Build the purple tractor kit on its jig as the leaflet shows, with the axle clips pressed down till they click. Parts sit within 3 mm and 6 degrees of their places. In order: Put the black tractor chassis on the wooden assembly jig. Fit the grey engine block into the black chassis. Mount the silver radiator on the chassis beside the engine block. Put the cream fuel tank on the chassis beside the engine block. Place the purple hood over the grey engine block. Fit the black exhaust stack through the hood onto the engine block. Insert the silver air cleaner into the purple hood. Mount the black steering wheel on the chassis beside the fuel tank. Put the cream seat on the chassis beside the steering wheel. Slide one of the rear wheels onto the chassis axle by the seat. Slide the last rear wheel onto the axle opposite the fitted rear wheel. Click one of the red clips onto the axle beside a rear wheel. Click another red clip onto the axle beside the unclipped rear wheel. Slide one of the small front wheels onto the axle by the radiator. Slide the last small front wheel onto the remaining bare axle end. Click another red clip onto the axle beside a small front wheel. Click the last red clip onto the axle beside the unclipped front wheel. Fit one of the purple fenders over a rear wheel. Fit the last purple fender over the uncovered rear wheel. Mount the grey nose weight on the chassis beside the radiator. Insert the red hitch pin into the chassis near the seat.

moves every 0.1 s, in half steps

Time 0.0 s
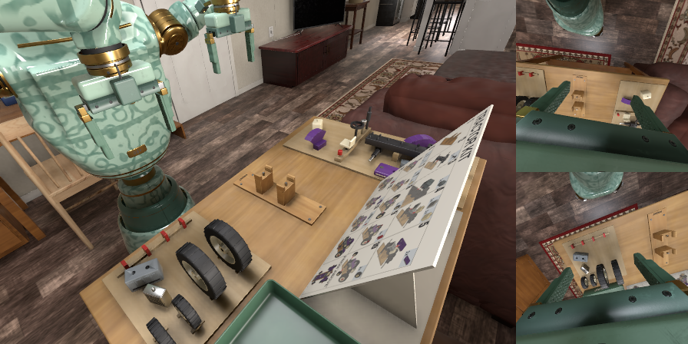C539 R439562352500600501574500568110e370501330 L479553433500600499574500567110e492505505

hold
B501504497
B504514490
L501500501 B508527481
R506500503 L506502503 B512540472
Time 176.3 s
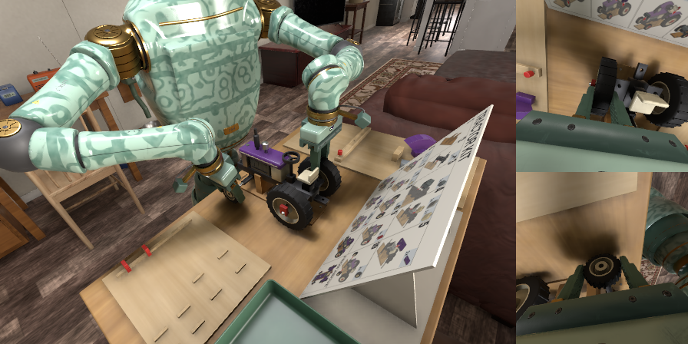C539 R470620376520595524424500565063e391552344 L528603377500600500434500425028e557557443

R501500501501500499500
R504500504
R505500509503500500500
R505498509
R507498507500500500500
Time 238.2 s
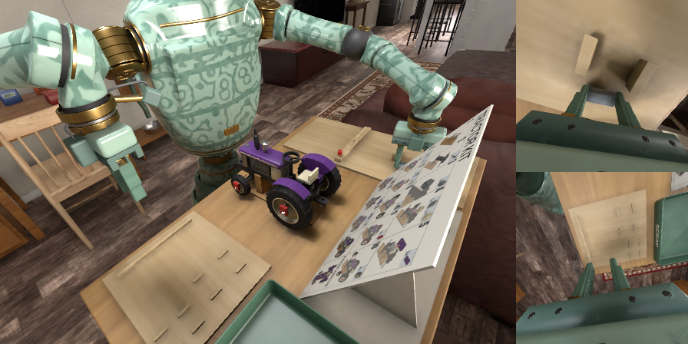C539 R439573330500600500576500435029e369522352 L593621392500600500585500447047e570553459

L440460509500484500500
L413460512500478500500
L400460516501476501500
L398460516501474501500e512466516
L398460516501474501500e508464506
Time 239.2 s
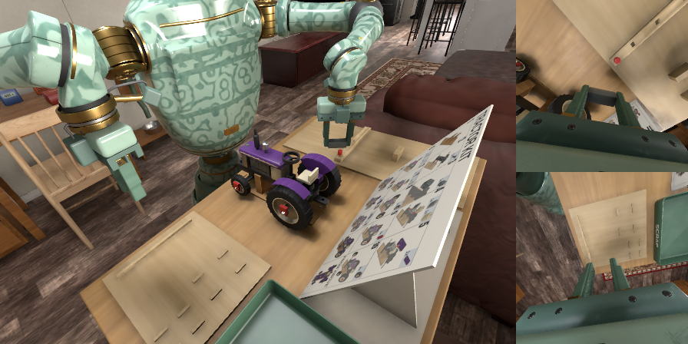C539 R439573330500600500576500435029e369522352 L542600400501600500600499491047e575536464

L395462508501468501500
L395464508501466501500
L395466505501464501500
L397468503499462501500
L400468501499462501500
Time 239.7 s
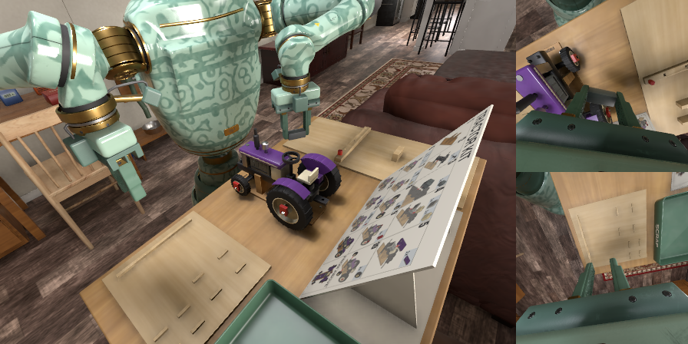C539 R439573330500600500576500435029e369522352 L514592401501600500597499524047e567524450

L404470499501464501500
L410474497501462501500
L411476495499462501500
L414478495499464501500
L414482495500464500500e439470458
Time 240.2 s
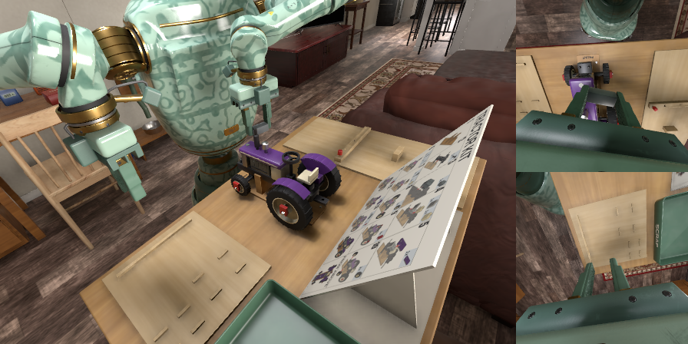C539 R439573330500600500576500435029e369522352 L489585400500600500583499556047e551512436

L419498496500462500500
L428518496499464501500
L453550497499474501500
L480572496499484501500
L499568499499492501500
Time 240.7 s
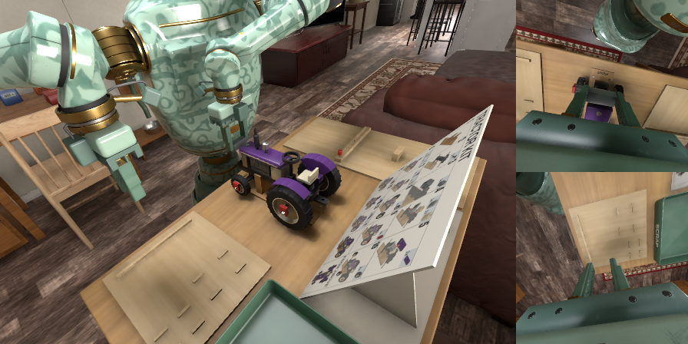C539 R439573330500600500576500435029e369522352 L476597399500600501566499575047e537514427

L506552500
L507528502
hold
hold
hold
L501500499
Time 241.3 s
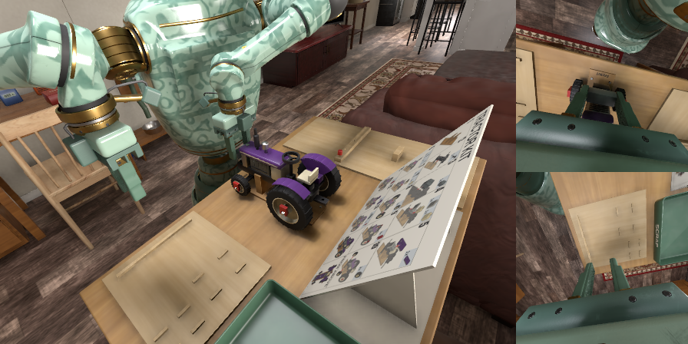C539 R439573330500600500576500435029e369522352 L477602399500600500566500575047e538518426

L506500495499500499500
L506502495
L503504497
L500508500
L500510500
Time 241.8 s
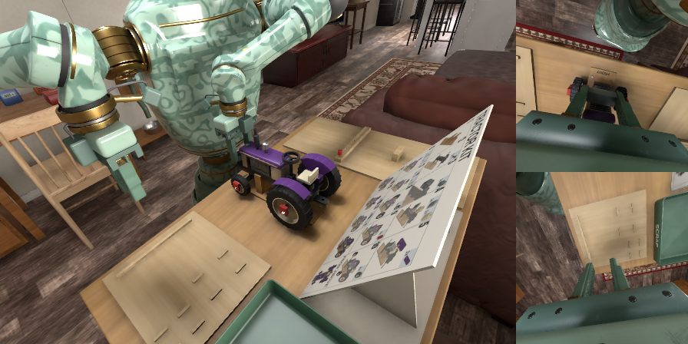C539 R439573330500600500576500435029e369522352 L478603398501600500565500576047e538519426

L500510500
L499510501
L500510503
L500510503
L500506500
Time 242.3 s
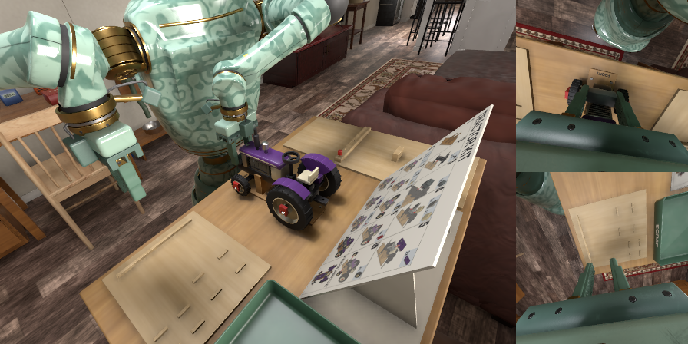C539 R439573330500600500576500435029e369522352 L478606398501600499566500576047e538521425

L500498500
hold
hold
hold
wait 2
L499500501500500500512
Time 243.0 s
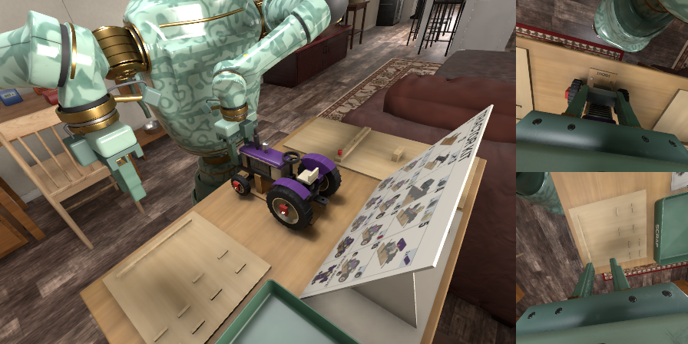C539 R439573330500600500576500435029e369522352 L478606398501600499566500576047e538521425

hold
hold
L500482500
L500458500
L504432502500504500500
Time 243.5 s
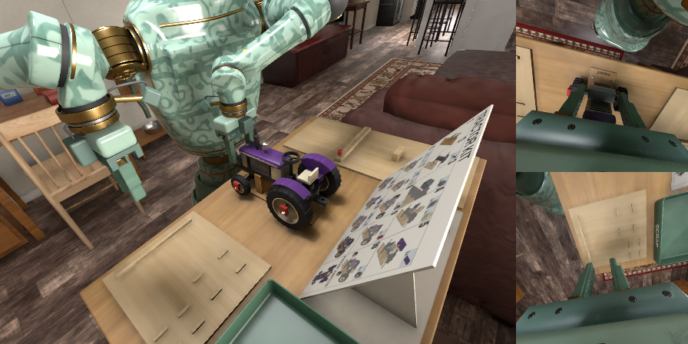C539 R439573330500600500576500435029e369522352 L478602398501600499566500576059e538518426

L508412503500510500497
L522420506500528500500
L541446509500550500500
L551476510501562499500e556520530
L553496510501566499497
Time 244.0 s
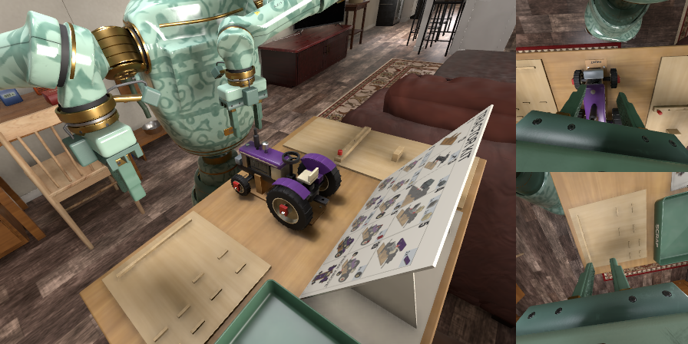C539 R439573330500600500576500435029e369522352 L486585400500600499587500549056e547511434

L553510510503566500500
L553518513501566499500
L553520513500566500500
L552518512500566500496
L552520512500564500500
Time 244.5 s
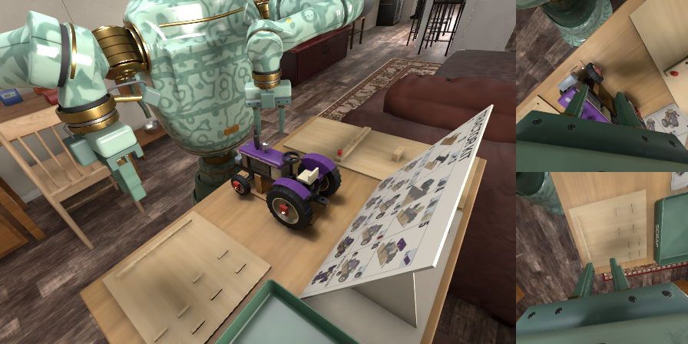C539 R439573330500600500576500435029e369522352 L501589402499600499599501488049e561523442

L552520512501566499500e537550537
L552520512501566499500
L553520510500564500497
L553518510500566500500
L552518512499566499500
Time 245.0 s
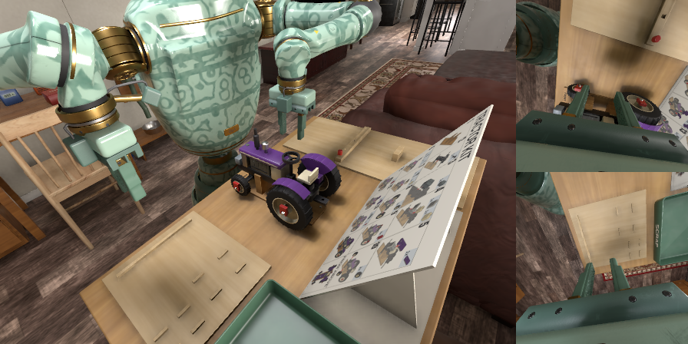C539 R439573330500600500576500435029e369522352 L515595405499600500574501432046e570536453

L552520512499564499500
L552520512500566500496
L552520512501566499500
L552518512500566497500
L552518512499566499500e510538543
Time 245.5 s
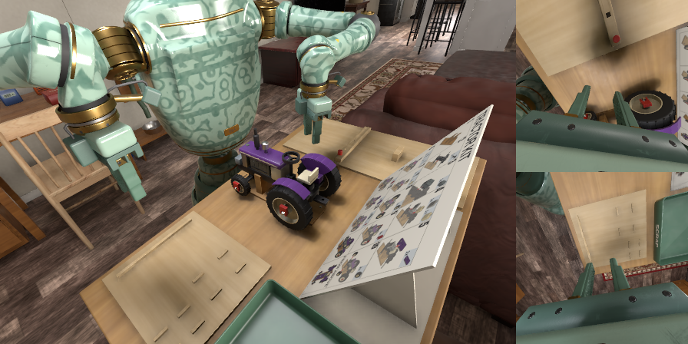C539 R439573330500600500576500435029e369522352 L530600408500600500520500402042e575545465

L553520510500566500496
L553520510500566500500
L553518510499564499500
L552518512499564499500
L549518512500562500500
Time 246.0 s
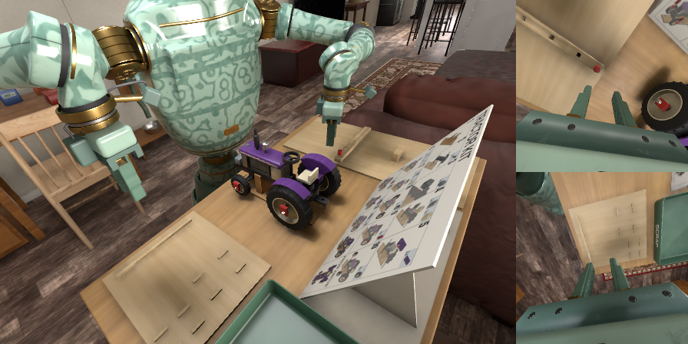C539 R439573330500600500576500435029e369522352 L545606411500600500460500409038e576553476

L541514509500552500500
L528510507500538500497
L515506505499522499500
hold
hold
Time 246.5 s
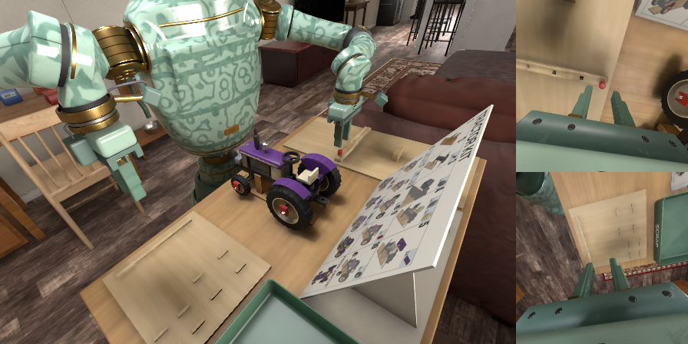C539 R439573330500600500576500435029e369522352 L552608412500600500434500425035e576556480

hold
hold
L500514500
L500532500499500499497
L500540500
L497536500499500499490
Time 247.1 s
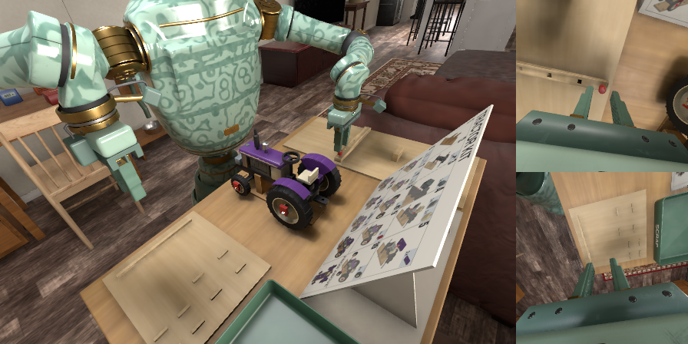C539 R439573330500600500576500435029e369522352 L552614412501600500434500425032e575560481

L499528501
L499516501
L500506500
hold
hold
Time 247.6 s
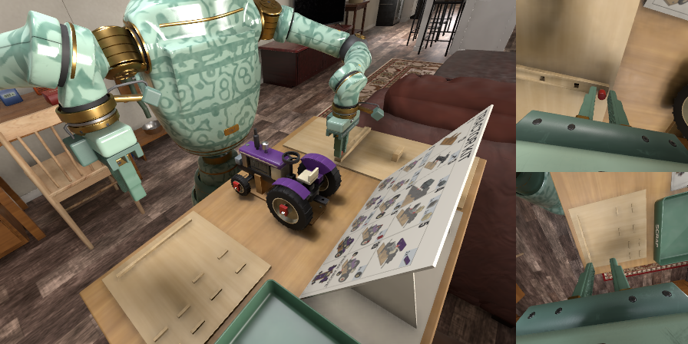C539 R439573330500600500576500435029e369522352 L552618412501600499434500425022e575562481

L499498501500500500478
hold
L500500500
hold
hold
hold
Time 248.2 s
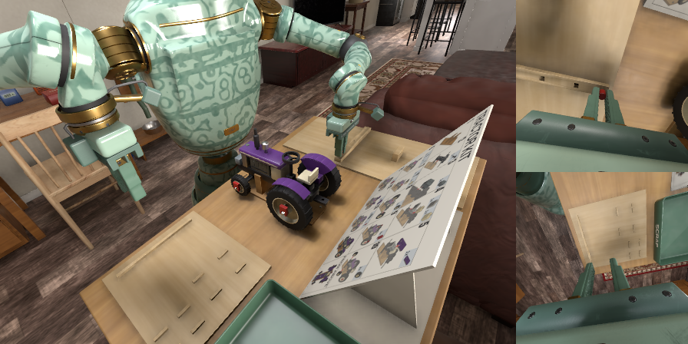C539 R439573330500600500576500435029e369522352 L552618412501600499434500425012e575562481

L500478500
L500458494
L498452466
L497456438
L497462418
